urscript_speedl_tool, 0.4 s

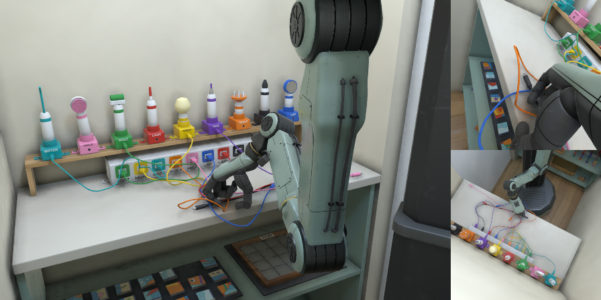R 0 529 967, -2 100 -6, -95 0 32, 22, tips 22 27 129, 22 85 130, 8 52 89, -14 49 80. Base. Camera 533, -1 35 94, 100 2 0

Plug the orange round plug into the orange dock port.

speedl(in_tool([0.001, 0.000, -0.020, 0.00, 0.00, 0.00]), a=5)
rq_move(155)
set_thumb([-0.007, -0.031, 0.043])
set_index([-0.006, 0.029, 0.045])
set_middle([0.000, -0.001, 0.002])
set_ring([0.000, 0.000, 0.000])
set_base([0.000, 0.000, 0.000])
